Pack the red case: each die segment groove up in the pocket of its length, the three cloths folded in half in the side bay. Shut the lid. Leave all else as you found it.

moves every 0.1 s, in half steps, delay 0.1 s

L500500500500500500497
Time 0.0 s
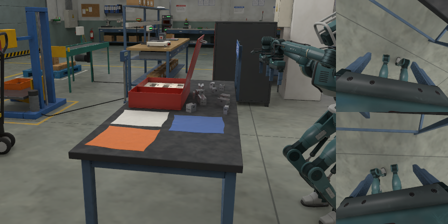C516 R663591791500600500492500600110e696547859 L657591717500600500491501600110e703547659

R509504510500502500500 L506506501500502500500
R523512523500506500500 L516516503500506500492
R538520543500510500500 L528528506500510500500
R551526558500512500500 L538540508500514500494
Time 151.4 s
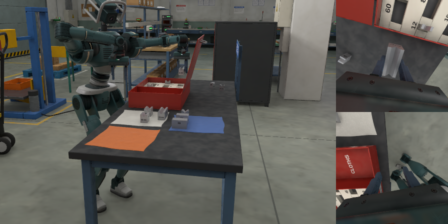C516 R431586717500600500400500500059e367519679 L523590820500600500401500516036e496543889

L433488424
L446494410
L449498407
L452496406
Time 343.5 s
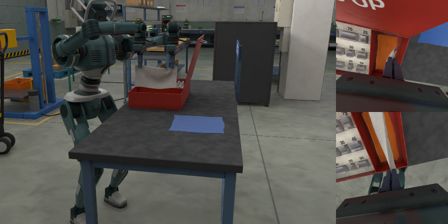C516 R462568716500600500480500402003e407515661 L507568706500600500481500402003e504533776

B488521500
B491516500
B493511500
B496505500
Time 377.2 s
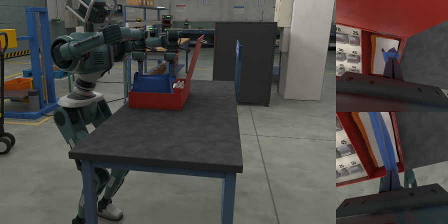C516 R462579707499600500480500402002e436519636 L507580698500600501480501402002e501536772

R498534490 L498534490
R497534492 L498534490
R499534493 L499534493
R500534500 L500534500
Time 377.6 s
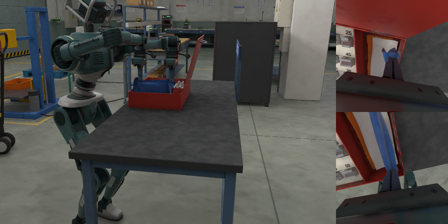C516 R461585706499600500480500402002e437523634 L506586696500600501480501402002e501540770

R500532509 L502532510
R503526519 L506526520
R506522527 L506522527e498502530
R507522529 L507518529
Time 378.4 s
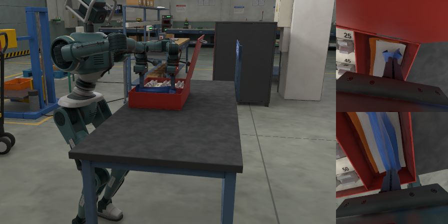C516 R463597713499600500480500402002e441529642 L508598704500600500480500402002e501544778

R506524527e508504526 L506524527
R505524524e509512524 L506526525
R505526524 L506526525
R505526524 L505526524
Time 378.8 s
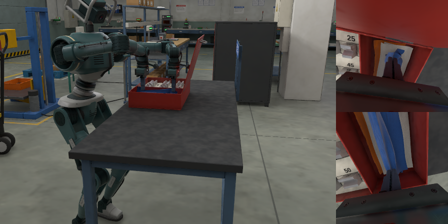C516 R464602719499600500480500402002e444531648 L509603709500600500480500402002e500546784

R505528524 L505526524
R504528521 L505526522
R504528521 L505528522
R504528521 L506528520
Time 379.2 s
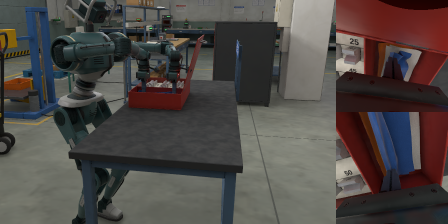C516 R465608724499600500480500402002e445535653 L510609714500600500480500402002e499549788

R504528519 L504526519
R503524517 L503524517
R502518514 L502520514
R501514512 L503516512
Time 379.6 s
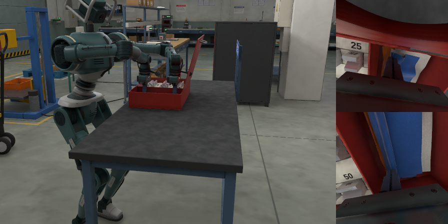C516 R466614728499600500480500402002e446538658 L511614719500600500480500402002e497551792

R501512507 L503512508
R500508504 L503506503
hold
hold
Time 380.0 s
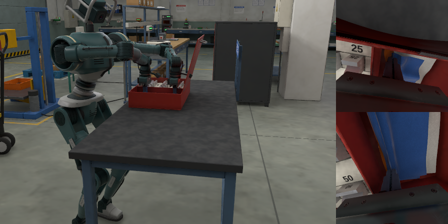C516 R466616730499600500480500402002e447540660 L511617720500600501480500402002e497552793

hold
hold
R498492495499500497500 L498492495499500497500
R496484489500500496500 L499484488
R495474482498500495500 L499474482498500495500
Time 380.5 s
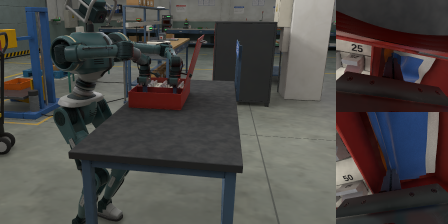C516 R466615729501600500480500402002e447540659 L511616720501600500480500402002e497552793

R494468480499500493500 L498468479499498493500
R493464477499500493500 L497464477498500490500
R491464476498500490500 L496464474498500490500
R492466474497500488500 L495466472498500486500
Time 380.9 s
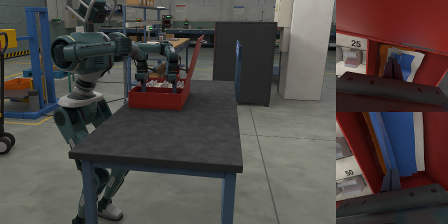C516 R465608725506600499480500402002e445534655 L511609715506600499480500402002e498549791

R494468473496500485500 L494466473497500483500
R494466473496500485500 L494466473497500483500e506478481
R494464473497500483500 L496466474497500483500
R494464475497500483500 L496466474496500481500
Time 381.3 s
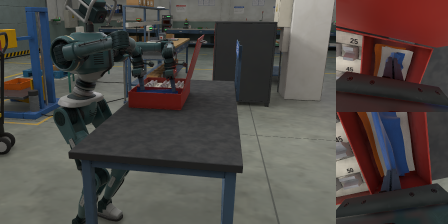C516 R463601719518598496480500402002e443527650 L510602709518598497480500402002e499546787

R494464475497500483500 L494464473496500479500
R495464476497500483500 L495464476496500479500
R495462476497500483500 L495462478496500481500
R496462481496500485500 L496462481495500482500
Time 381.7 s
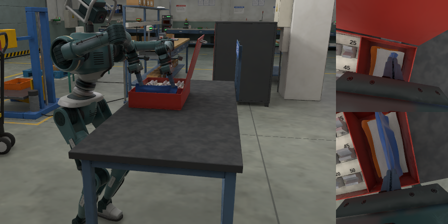C516 R462593714530595494480500402002e440519645 L509594704533594494480500402002e500543783

R496460485497500488500 L497460483497500483500
R497458488498500490500 L497460488498500486500
R499460488497500492500 L497460488497500488500
R500466491499500493500 L498466490498500490500
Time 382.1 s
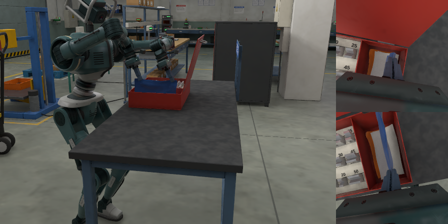C516 R461585710539592492480500402002e436513642 L508586701543590491480500402002e500539779

R498476495500500496500 L498476495499500493500
R499488497499500497500 L499486497
R501496498 L500496500
hold
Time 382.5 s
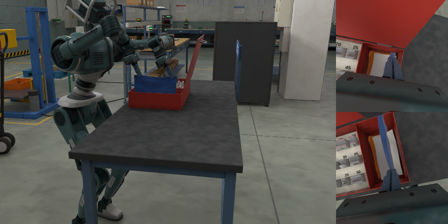C516 R461580709541591491480500402002e434510641 L508581699547587490480500402002e500537778

hold
hold
hold
hold
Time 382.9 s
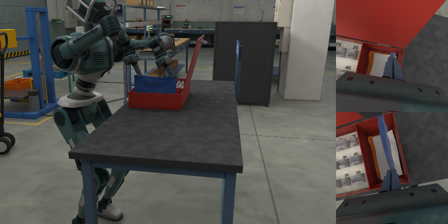C516 R461580709542591491480500402002e434509641 L508581700547588490480500402002e500537778

hold
hold
hold
hold
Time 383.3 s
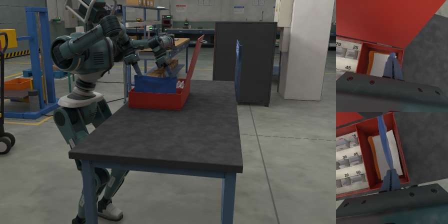C516 R461580709541591491480500402002e434510641 L508581700547588490480500402002e500537778

hold
hold
hold
hold
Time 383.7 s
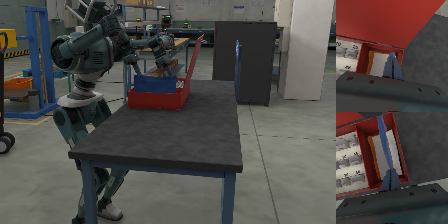C516 R461580709541591491480500402002e434510641 L508581700547588490480500402002e500537778

hold
hold
hold
hold
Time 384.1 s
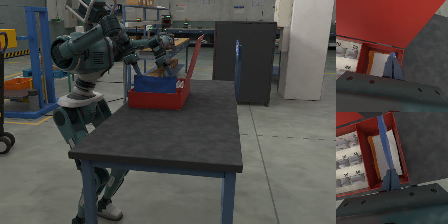C516 R461580709541591491480500402002e434510641 L508581700547588490480500402002e500537778

hold
hold
hold
hold
hold
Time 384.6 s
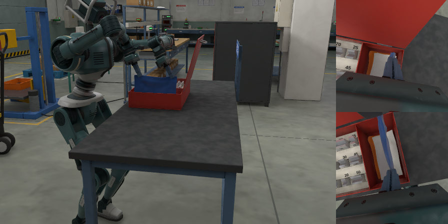C516 R461580709541591491480500402002e434510641 L508581700547588490480500402002e500537778

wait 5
R500506496 L500506496
R498512490 L499512488
R498520484 L497520483
R497526481 L496526481e503504479
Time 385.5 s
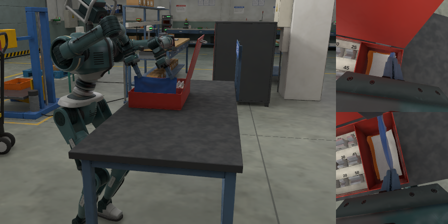C516 R461582708542591491480500402002e434510640 L508583698547588490480500402002e501537777

R497530483 L497530483
R497532488 L499530487
R500534496 L500532496
R502532505 L500532504
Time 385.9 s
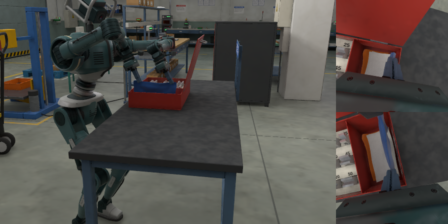C516 R461589704542591491480500402002e434513638 L507589695547588490480500402002e501539773

R503526517 L503528517
R506520527 L506522527
R507520529 L507520529
R507520529 L505520528
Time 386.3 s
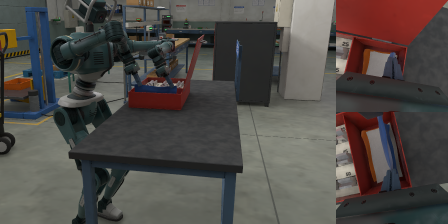C516 R461594708541591491480500402002e437516642 L508595699547588490480500402002e501542776

R506522527 L505522528501500503500
R506522527501500503500 L505522528502500505500
R506522527 L507522527
R506522527501500503500 L506524525500500504500
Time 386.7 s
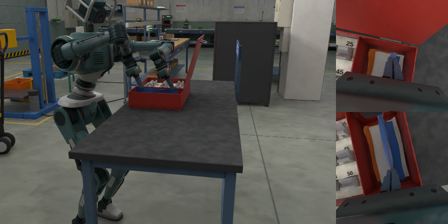C516 R463599714540591492480500402002e440519648 L509600705545589491480500402002e500545782

R506524525501500503500 L506524525502500505500
R505526524500500504500 L504524526502500505500e494500524
R505526524502500505500 L505526524501500507500
R505528524502500505500e508516526 L505526524501500507500
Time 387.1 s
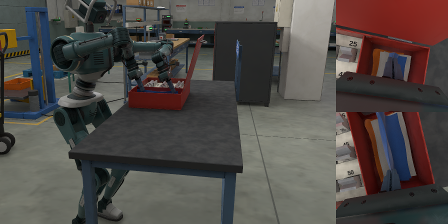C516 R464603719538592492480500402002e443523654 L510604709543590492480500402002e499546788

R505528522502500505500 L505528522501500507500
R505526522501500507500 L505528522501500507500
R504528521503500508500 L505528522502500510500
R504528521503498508500 L505526522501498512500
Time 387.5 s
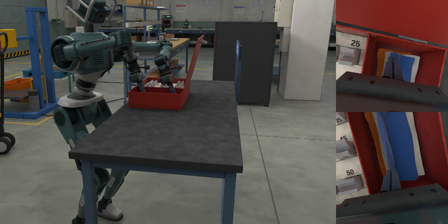C516 R465610725533594493480500402002e445527659 L511611715537593492480500402002e497548793

R503524517501498507500 L503524519502500510500
R502518514501500507500e506530507 L502520514503500508500
R501514512e505536502 L502514510502500505500
R503512508501500503500e504534500 L503510508500500504500
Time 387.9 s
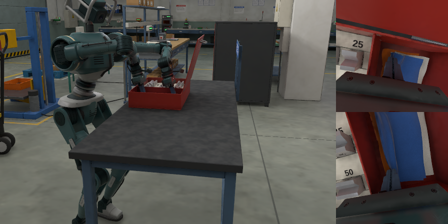C516 R465615728528596494480500402002e446533661 L512616719530595494480500402002e496549796

L502506505
hold
hold
hold
R500500500499500502518 L500500500500500500518
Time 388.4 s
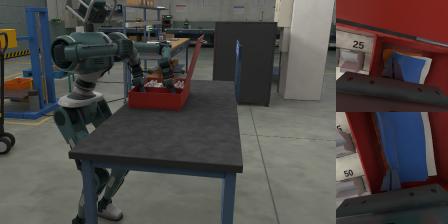C516 R466616729528596495480500402002e446537661 L512617720529596494480500402002e496550797

hold
hold
hold
hold
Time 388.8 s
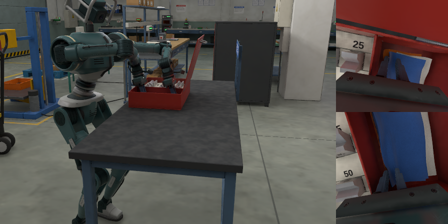C516 R466616729527596494480500402020e447537661 L512617720529596494480500402020e496550797

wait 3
R500490500 L498490499
R498478499 L498478499
R498464499 L498462499
R496454498 L498452499
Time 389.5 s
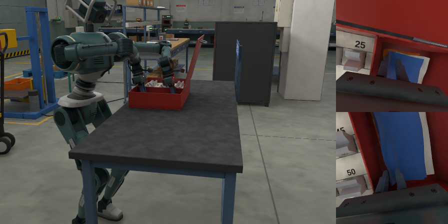C516 R465613729527596494480500402020e446536661 L512614719529596494480500402020e496549797

R496448498 L496450498
R496448500 L496450498
R494450499501500503500 L496450500501500503500
R492450499500500504500 L494450499502500505500
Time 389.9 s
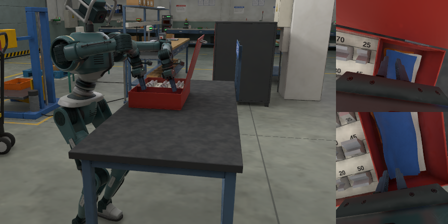C516 R465602729527596494480500402020e445530659 L511603719529596494480500402020e495545797

R492450499500500504500 L493450497501500507500
R489450500502500505500 L493448497501500507500
R489450500501500507500 L492450499503500508500e501472492
R490450498501502507500 L490452498503500508500
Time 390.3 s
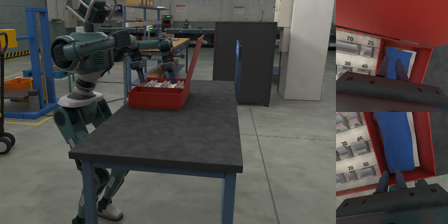C516 R463592729524597495480500402020e444526657 L510593719525597495480500402020e496542797

R489450500501502507500 L490452498501500507500
R487452499501500507500 L492452499501500507500
R489462500 L494460499501500507500
R494474499501500503500 L495472498
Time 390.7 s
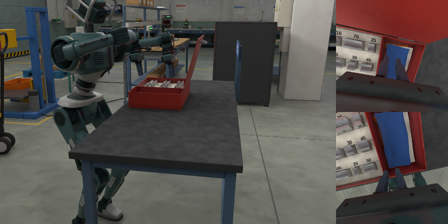C516 R460581728518598496480500402020e443522655 L508582718519598496480500402020e496537795

R498486499501500503500 L498486499501500503500
hold
hold
hold
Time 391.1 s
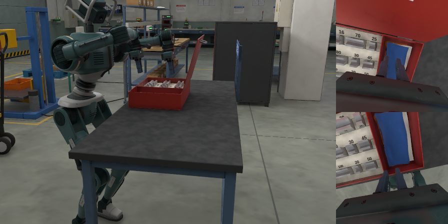C516 R460578728517598497480500402020e442521655 L507579718517599497480500402020e496535794

R501504494501500507500 L500496500501508503500
R504510486503500517500 L502492501502516505500
R508514473505500522500 L505488502502524510500
R508514458505500524500 L507486503505530513500
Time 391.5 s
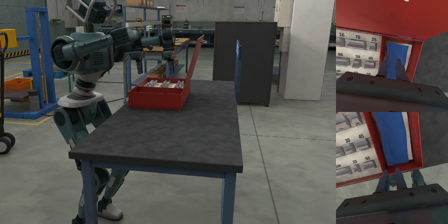C516 R460579727511599498480500402020e443523653 L507578718515599497475500403020e496535794

R509514432503500517500 L505484504505534513500
R510512408 L503484503504534511500
R506510398 L503482503506534507500
R500508397 L503482503505536504500
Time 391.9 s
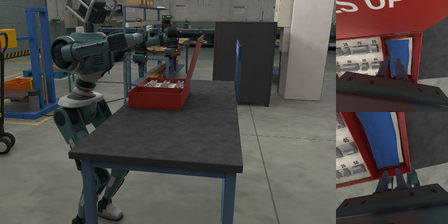C516 R463582710500600500480500402020e441528640 L509574719504600498450500413020e496535794

R491506397500502500500 L503482503503538503500e499486497
R484502399499504502500 L500482504503538503500e499486497
R479500401 L501480503504536502500e501492492
R479500401498502499500 L503482503504536502500
